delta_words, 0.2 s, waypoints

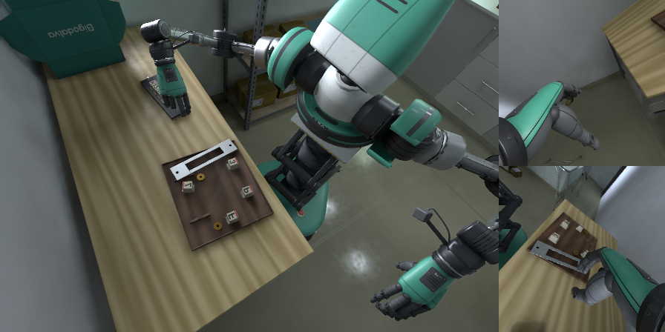R -170 598 562, 0 100 0, 41 0 -91, 37, tips 15 21 124, 24 73 126, 7 73 125, -10 40 66, -22 39 59. L 402 611 35, 0 100 0, 73 0 69, 96, tips 15 12 123, 21 -106 124, 4 -106 125, -13 -107 122, -28 -104 102. Base. Camera 786, 8 86 50, 100 -9 0

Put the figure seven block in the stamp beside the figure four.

R right 14 down 15 near 72 ccw 24 close 1t500501500i500500500m500500500r500500499l500500499 L right 0 ccw 1 B500500500
